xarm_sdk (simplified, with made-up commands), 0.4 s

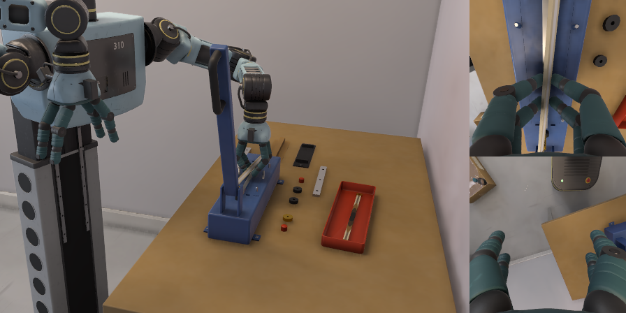R 329 -261 304, 0 0 -100, 0 100 0, 112, tips 19 -66 131, 19 66 131, -19 66 131, -19 -66 131. L 388 241 96, 1 -3 -100, 94 35 0, 4, tips 19 10 131, 19 -10 131, -19 -10 131, -19 10 131. Base. Camera 1034 -813 640, -51 77 -38, 82 57 3
right.set_servo_cartesian([329.1, -261.5, 304.5, 179.9, -0.1, -180.0])
right.set_gripper_position(850)
right.move_thumb(18.6, -65.8, 131.2)
right.move_index(18.6, 65.7, 131.2)
right.move_middle(-18.6, 65.7, 131.2)
right.move_ring(-18.6, -65.7, 131.2)
left.set_servo_cartesian([388.0, 241.1, 95.6, 179.8, 1.9, 110.2])
left.set_gripper_position(27)
left.move_thumb(18.6, 10.2, 131.3)
left.move_index(18.6, -9.5, 130.9)
left.move_middle(-18.6, -10.0, 130.9)
left.move_ring(-18.6, 9.5, 130.8)
base.move(0.0, 0.0, 0.0)

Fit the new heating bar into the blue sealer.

right.set_servo_cartesian([329.0, -261.6, 304.5, 179.9, -0.1, -180.0])
left.set_servo_cartesian([387.6, 240.6, 87.8, 179.8, 1.9, 110.2])
left.set_gripper_position(17)
left.move_thumb(18.5, 9.7, 130.9)
left.move_index(18.6, -9.3, 130.8)
left.move_middle(-18.6, -9.3, 130.6)
left.move_ring(-18.6, 9.2, 130.7)
